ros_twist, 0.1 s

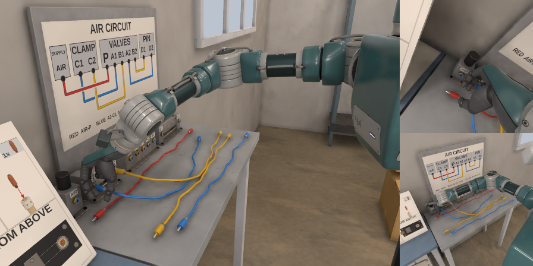R 663 27 54, 3 12 -99, 97 -26 0, 23, tips 15 28 124, 24 65 125, 6 65 125, -10 40 66, -21 39 60. Base. Camera 356 611 454, 12 -92 -37, -99 -12 0

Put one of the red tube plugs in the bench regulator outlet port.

twist: {linear: {x: 0.005, y: 0.031, z: -0.058}, angular: {x: 0.01, y: -0.04, z: 0.09}}
gripper: {position: 0.022}
thumb: {thumb_x: 0.000, thumb_y: 0.000, thumb_z: 0.000}
index: {index_x: 0.000, index_y: 0.000, index_z: 0.000}
middle: {middle_x: 0.000, middle_y: 0.000, middle_z: 0.000}
ring: {ring_x: 0.000, ring_y: 0.000, ring_z: 0.000}
little: {little_x: 0.000, little_y: 0.000, little_z: 0.000}
cmd_vel: {linear: {x: 0.000, y: 0.000}, angular: {z: 0.00}}
